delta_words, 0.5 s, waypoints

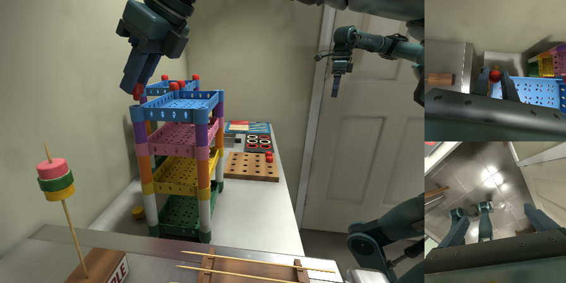R 497 146 912, 0 100 0, 48 0 88, 110. L -135 42 391, -54 82 18, 32 0 95, 24. Base. Camera 379, -1 36 93, 100 2 0

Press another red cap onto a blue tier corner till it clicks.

R right 0 L left 3 down 23 tipaway 0 close 24 B500500500
